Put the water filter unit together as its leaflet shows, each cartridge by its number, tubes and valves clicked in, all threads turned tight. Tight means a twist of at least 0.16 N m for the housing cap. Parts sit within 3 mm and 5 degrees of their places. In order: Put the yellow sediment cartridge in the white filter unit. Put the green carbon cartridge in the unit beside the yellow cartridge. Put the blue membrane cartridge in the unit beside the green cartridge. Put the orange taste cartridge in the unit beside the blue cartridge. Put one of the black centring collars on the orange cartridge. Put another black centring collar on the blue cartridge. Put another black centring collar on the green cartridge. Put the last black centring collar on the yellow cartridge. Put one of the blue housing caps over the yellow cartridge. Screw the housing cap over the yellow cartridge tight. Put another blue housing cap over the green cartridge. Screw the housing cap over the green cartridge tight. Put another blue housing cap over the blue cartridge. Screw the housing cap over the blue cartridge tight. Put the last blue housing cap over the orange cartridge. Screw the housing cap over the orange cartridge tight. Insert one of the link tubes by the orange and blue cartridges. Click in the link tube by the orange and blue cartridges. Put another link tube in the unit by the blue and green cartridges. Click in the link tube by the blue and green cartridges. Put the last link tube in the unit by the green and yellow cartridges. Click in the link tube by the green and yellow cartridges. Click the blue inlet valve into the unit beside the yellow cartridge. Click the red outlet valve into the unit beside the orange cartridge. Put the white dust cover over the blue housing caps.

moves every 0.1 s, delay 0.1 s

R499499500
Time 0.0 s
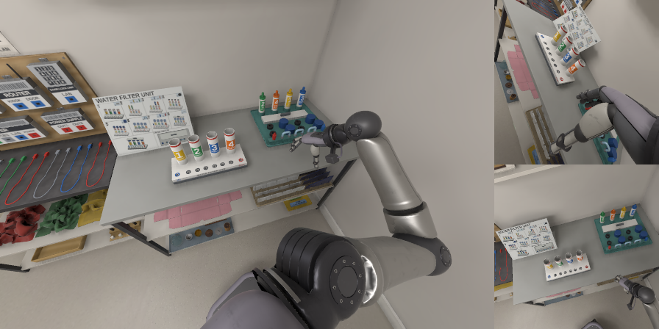C550 R545599344500600500435500576081t513490603i518589604m503590605r489590602e589595272 E460550

hold
Ri501500500r500491501
Rm501500500r500464495
Ri502500500m502500500r502446473
Rr502455456
Rr502478459
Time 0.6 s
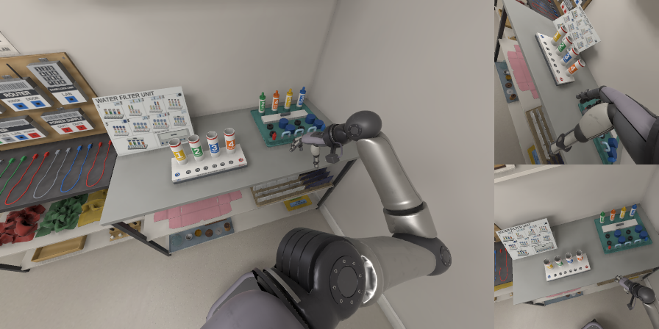C550 R545599344500600500435500576081t513490603i519589604m504590605r489556598e589595272 E460550

Rr501496477
hold
Rr500500497
B500496505
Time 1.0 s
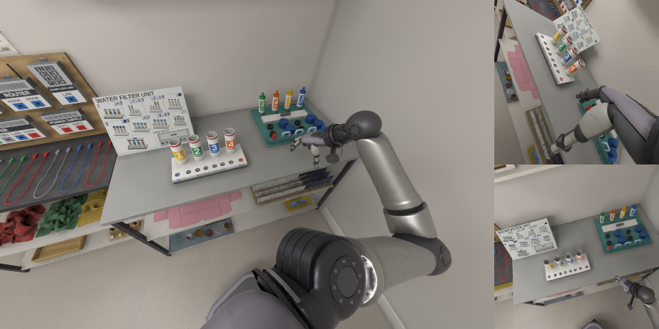C550 R545599344500600500435500576081t513489603i520589604m505590605r492534557e589595272 E460550

B500486517
B500473534
R501502503 B501461549
B502452560
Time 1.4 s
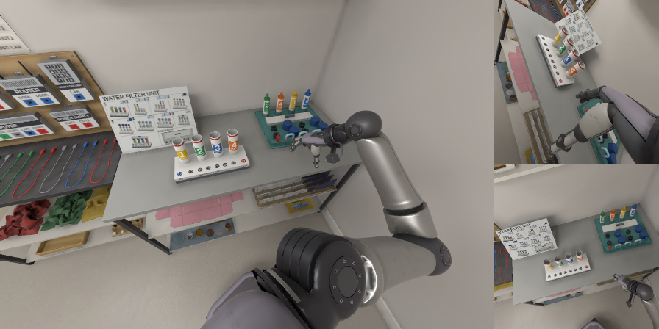C550 R545599345500600500435500576081t513489603i520589604m505590605r491534556e590595273 E460550

B503447567
B503446569
B503449566
B502455557
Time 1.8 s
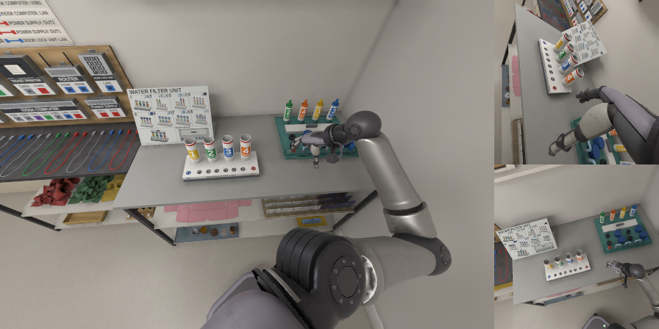C550 R545599344500600500435500576081t513489603i520589604m505590605r491534556e589595272 E460550

B501465545
B500477529
B500490514
B498492511
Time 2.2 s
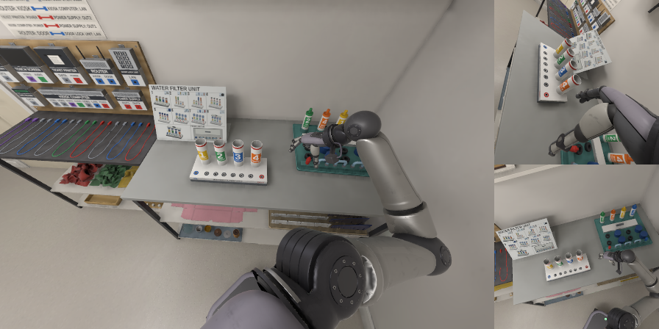C550 R544600344500600500435500576081t513489603i520589604m505590605r491534556e588594271 E460550

B493484522
B489470539
R505502503 B486459554
B484452563
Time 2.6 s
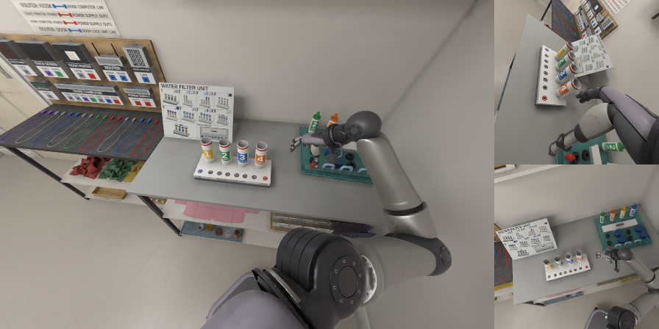C550 R546599345500600500435500576081t513489603i520589604m505590605r491534556e591595273 E460550

B482449568
B483449568
B484452563
B486460553
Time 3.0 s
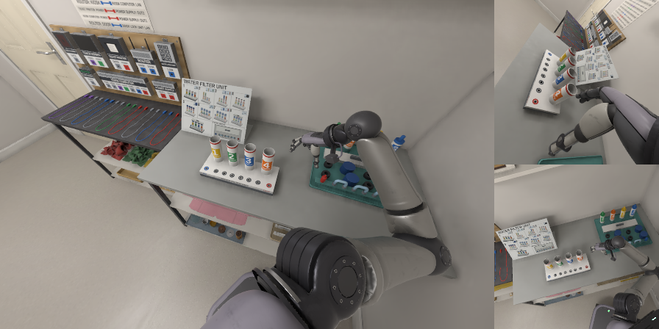C550 R545599344500600500435500576081t513489603i520589604m505590605r491534556e589595272 E460550

B489470540
B494482524
B497492512
B493493514
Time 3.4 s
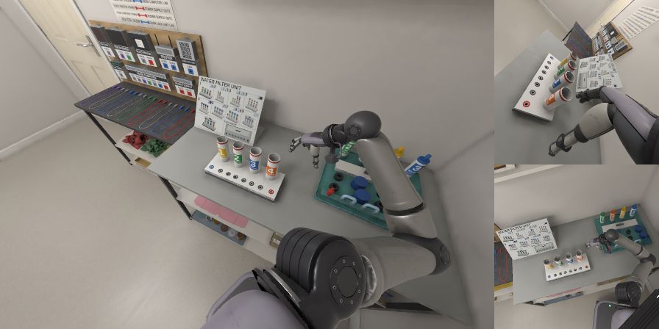C550 R544599344500600500435500576081t513489603i520589604m505590605r491534556e588594271 E460550

B485485527
B477475544
B471466557
B467461565
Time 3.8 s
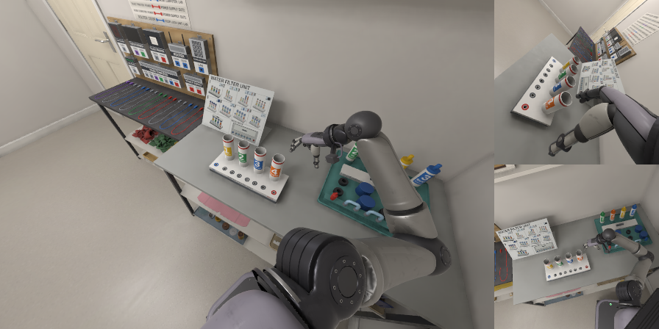C550 R546599344500600500435500576081t513489603i520589604m505590605r491534556e591595272 E460550

B465459569
B466460568
B469464562
B474470551
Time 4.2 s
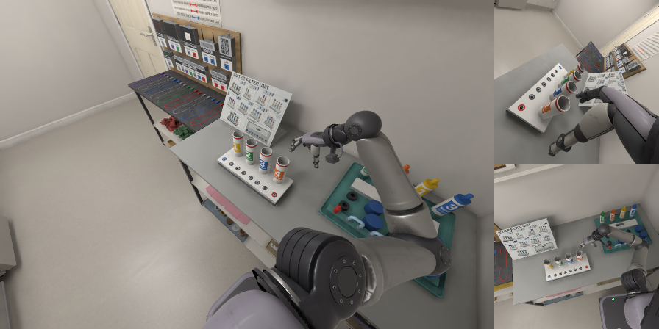C550 R545599344500600500435500576081t513489603i520589604m505590605r491534556e589595272 E460550

B481478537
B490488521
hold
hold
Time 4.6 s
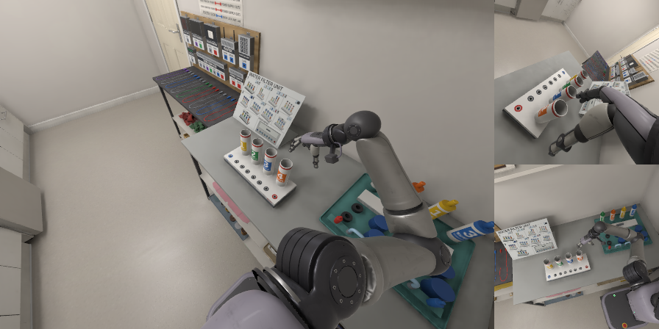C550 R544599344500600500435500576081t513489603i520589604m505590605r491534556e588594272 E460550

hold
hold
hold
hold
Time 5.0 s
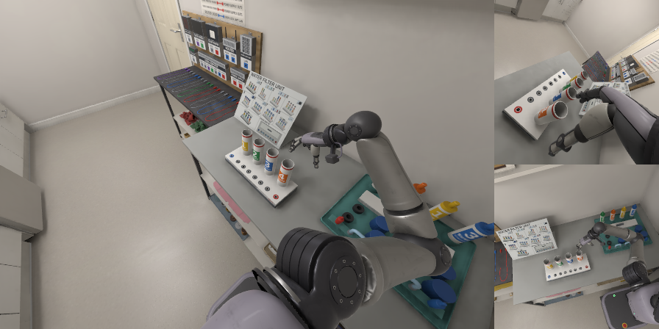C550 R545599344500600500435500576081t513489603i520589604m505590605r491534556e590595272 E460550

hold
E498500
E481503
E452507
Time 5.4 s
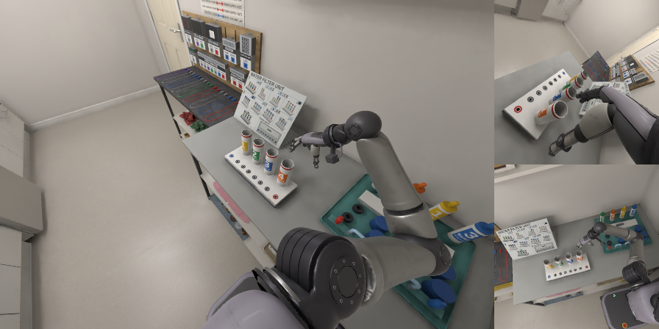C550 R545599344500600500435500576081t513489603i520589604m505590605r491534556e589595272 E460550

E420511
E401513
E401513
E423510
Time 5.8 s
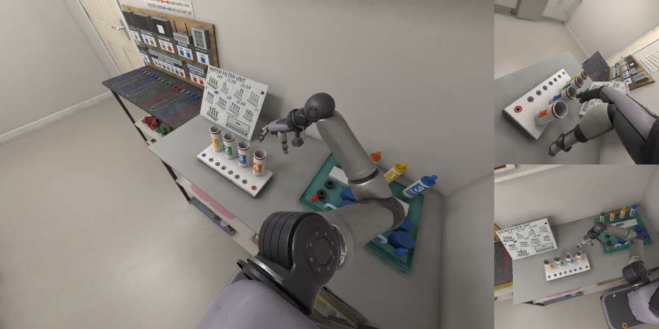C552 R513599353500600500417500556081t513489603i520589604m505590605r491534556e575594295 E444552

hold
hold
hold
hold
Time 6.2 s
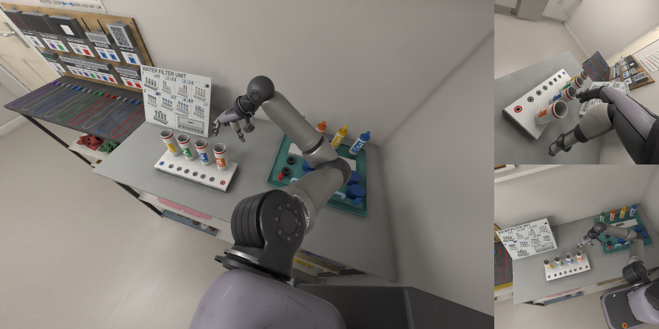C554 R481598353500600500405500532081t513489603i520589604m505590605r491534556e556593314 E429554

hold
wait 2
R508501502t500507501i500490501m500493500
R519502505500502500500t500512501i500485501m500488500
R534504510500506500500m500488500
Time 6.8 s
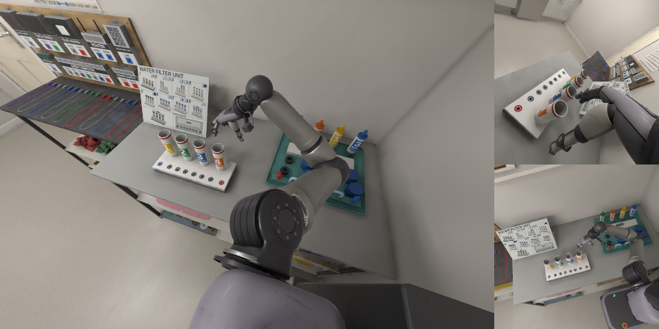C554 R482598354500600500405500531080t513493604i520584605m505586605r491534556e556593314 E429554

R545505513500511500500t500512500i500489500m500488500
R554506516500516500500t500512500i500488500m500488500e513511472
R558506517500519499500t500514500i500488500m500488500e512510472
R554505516500519499500t500513500i500489500m500488500
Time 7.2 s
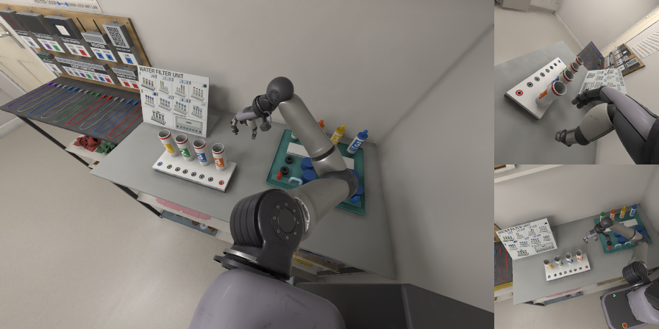C554 R497600359499600500410499544049t513507604i520568606m505571605r491534556e560596306 E429554

R547504514500518499500t500510500i500495500m500493500e495521487
R542504513501517499500t500503500i500497500m500495500e472542501
R542504513501519500500t500503500m500496500e455552512
R545505514500521500500t500503499i500496499m500497499e454543515
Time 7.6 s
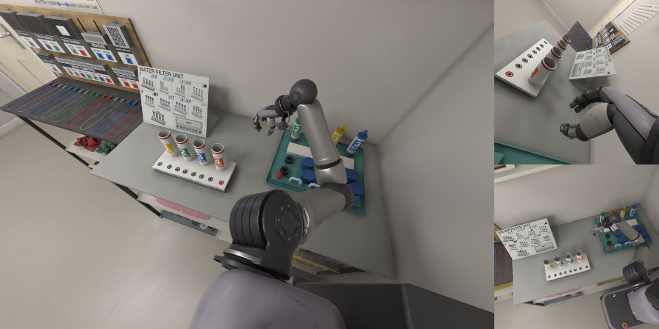C554 R514602364500600501422499562031t513518605i520560606m505562605r491534556e559604301 E429554

R547505514499523500500t501514497i499492498m500493498r500500498e466527512
R548504514499523499500t500504499i500498499m500498499r501500500e481513508
R548504514500523499500t500498501i500502501m500501501r500500501e493504503
R547503514500523499500r500500501e501499500
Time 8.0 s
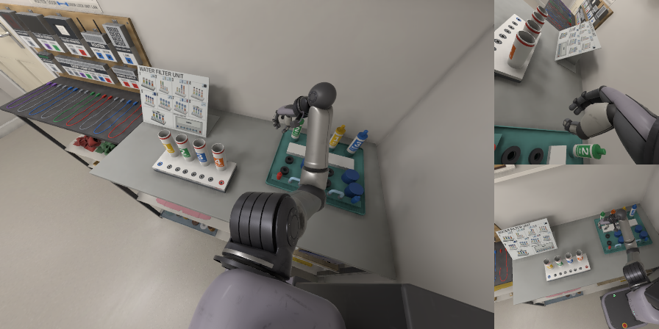C554 R531604370499600500441499581018t513526603i519555604m505556604r492534555e546616304 E429554

R547503514500523499500e505496499
R546503514500523499500e507494499
R546502514500523499500e508493500
R547502515501523499500e508492501
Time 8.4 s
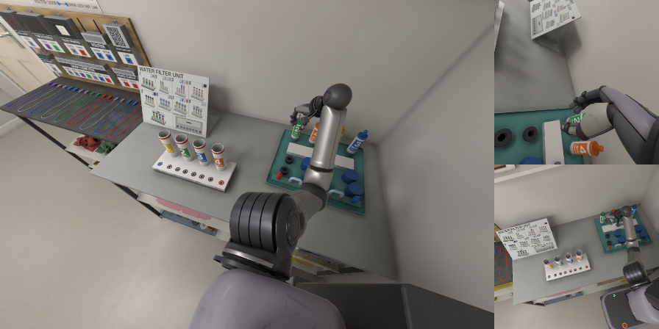C554 R547605375499600499465500594026t513520605i520559606m505559605r492534556e547615304 E429554

R547502515501523499500e508491502
R548502515501523499500e508489503
R549502515500523499500e508487505
R551503516500524499500e508485507
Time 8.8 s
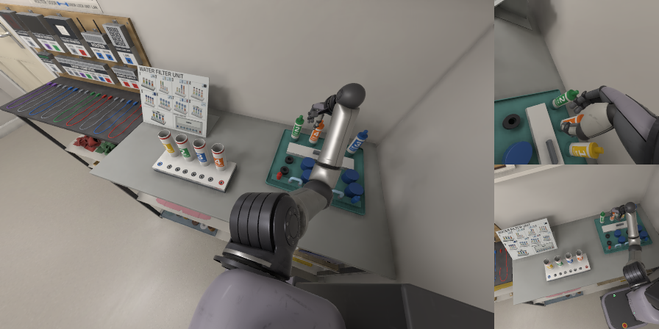C554 R564607380499600500492500600027t513520605i520559606m505559605r492534556e550612304 E429554

R553503517500524499500e508483509
R555503518501523499500e508480511
R558503519501522499500
R559504519501521498500e515467509
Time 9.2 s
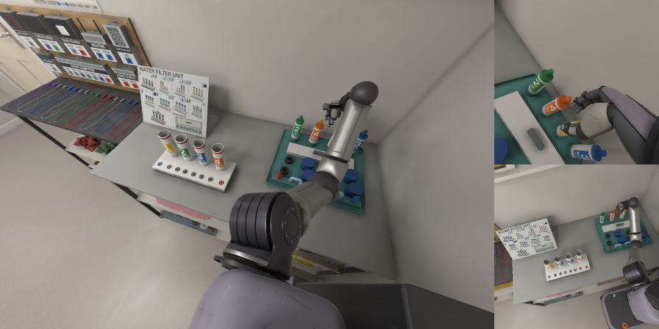C554 R583608386499600499520501598027t513520605i520559606m505559605r492534556e553606307 E429554

R556506518500519498500e518462506
R549508515501515498500e517462506
R536509511501510499500e512468504
R523510508e507477502
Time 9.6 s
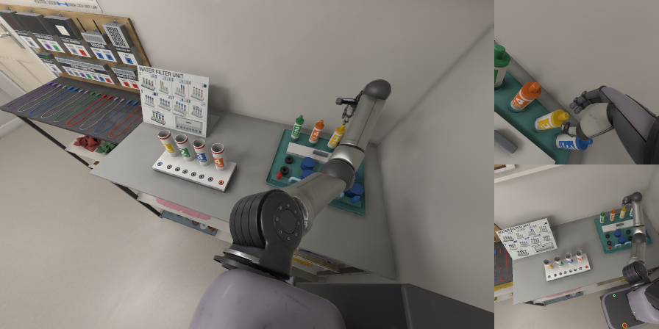C554 R602611392499600499540501592027t513520605i520559606m505559605r492534556e558594310 E429554

R511507504
hold
hold
hold
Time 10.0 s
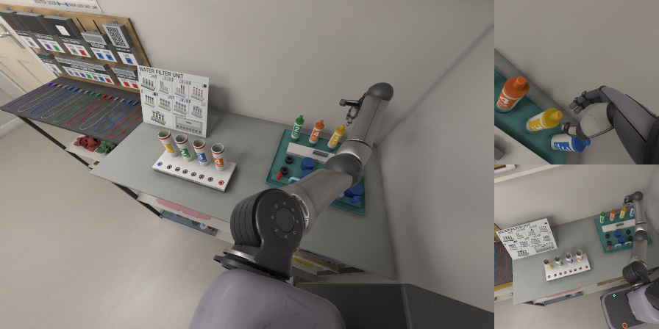C554 R607614394500600500542500591027t513520605i520559606m505559605r492534556e560588311 E429554

hold
hold
R498498499
R497497499
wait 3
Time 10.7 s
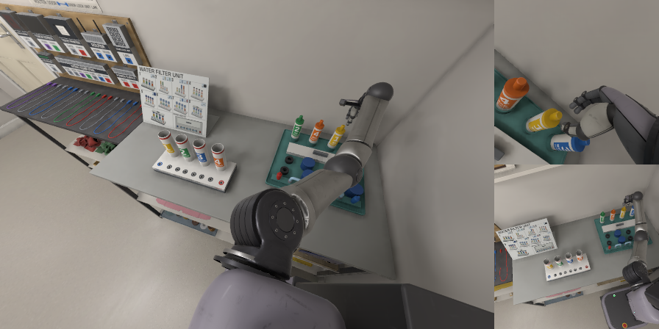C554 R606613394500600500542500591027t513520605i520559606m505559605r492534556e560589310 E429554

R498504502
R497509504
R497513506e499498502
R497514506e499498501
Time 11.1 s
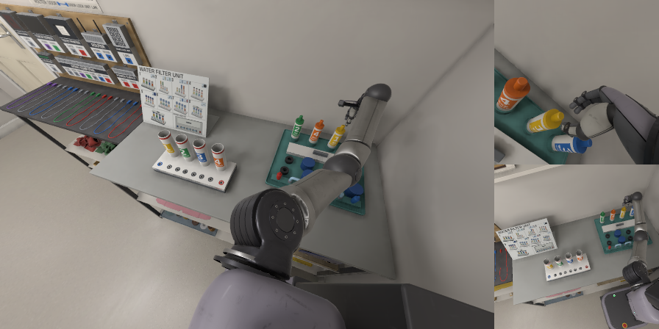C554 R606615395500600500542500591027t513520605i520559606m505559605r492534556e560589311 E429554

R498515503
R498516501
R499516499
R499514499
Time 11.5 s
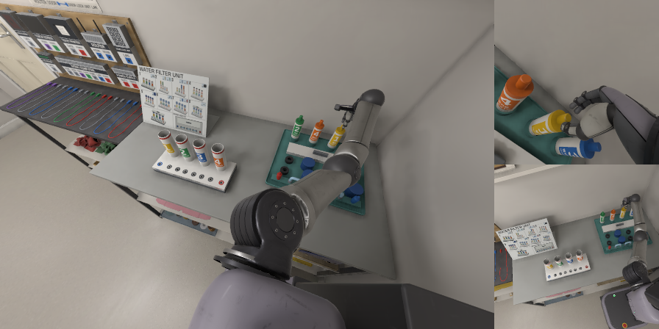C554 R606621396500600500542500591027t513520605i520559606m505559605r492534556e559589311 E429554

R499509499
hold
hold
Rt500506500i500495500m500495500
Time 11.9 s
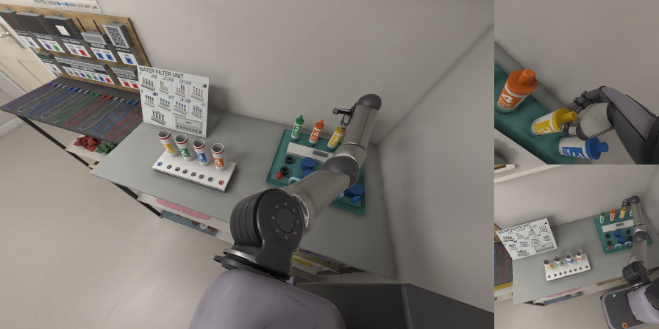C554 R606624396500600500542500591027t513520605i520559606m505559605r492534556e559590311 E429554

Ri500494500
Rt500506500i500494500m500494500
Rt500505500i500494500m500494500
Rt500505500i500494500m500494500
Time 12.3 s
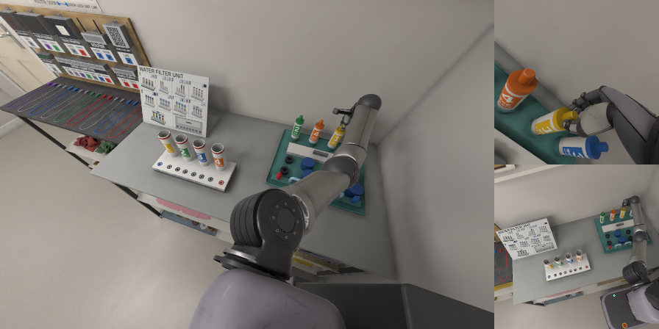C554 R606624396500600500542500591016t513525605i520553606m505554606r492534556e559590311 E429554

Rt500505500i500493500m500494500
Rt500500499i500498499m500494499
Rt500505498i500497498m500498498
Rt501511497i499496498m500498498r500500498
